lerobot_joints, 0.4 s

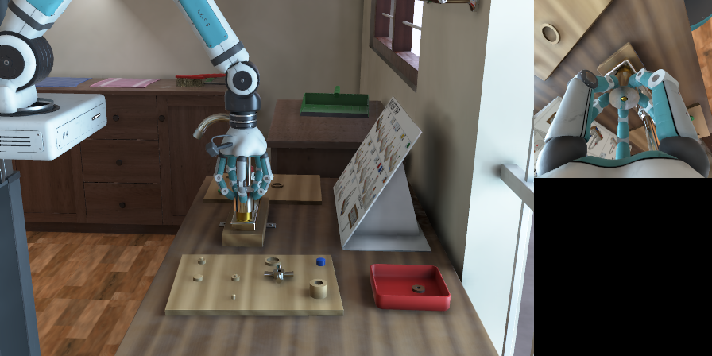R joints -6 31 118 0 31 -85, 519 50 912, 0 0 -100, -3 100 0, 39, tips 0 -26 147, 27 -8 146, 17 24 146, -16 23 146, -25 -8 146. Torso joints 737. Base. Camera 678 -1242 1352, -8 95 -30, 100 8 0
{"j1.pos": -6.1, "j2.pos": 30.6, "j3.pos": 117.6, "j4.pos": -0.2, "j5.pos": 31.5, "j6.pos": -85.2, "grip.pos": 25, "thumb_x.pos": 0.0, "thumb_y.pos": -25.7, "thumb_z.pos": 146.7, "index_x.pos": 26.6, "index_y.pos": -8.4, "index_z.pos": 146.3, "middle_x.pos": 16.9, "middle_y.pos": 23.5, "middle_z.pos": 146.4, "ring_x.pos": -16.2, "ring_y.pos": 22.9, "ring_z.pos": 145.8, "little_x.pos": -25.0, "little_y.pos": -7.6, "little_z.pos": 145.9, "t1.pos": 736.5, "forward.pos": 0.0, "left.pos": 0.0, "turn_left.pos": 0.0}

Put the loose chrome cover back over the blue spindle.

{"j1.pos": -6.1, "j2.pos": 33.2, "j3.pos": 117.2, "j4.pos": -0.2, "j5.pos": 29.4, "j6.pos": -85.2, "grip.pos": 16, "thumb_x.pos": 0.0, "thumb_y.pos": -9.6, "thumb_z.pos": 138.6, "index_x.pos": 5.2, "index_y.pos": -1.5, "index_z.pos": 135.6, "middle_x.pos": 4.4, "middle_y.pos": 3.7, "middle_z.pos": 135.4, "ring_x.pos": -4.5, "ring_y.pos": 6.2, "ring_z.pos": 136.7, "little_x.pos": -6.0, "little_y.pos": -1.1, "little_z.pos": 135.9, "t1.pos": 736.6, "forward.pos": -0.1, "left.pos": 0.2, "turn_left.pos": 0.0}
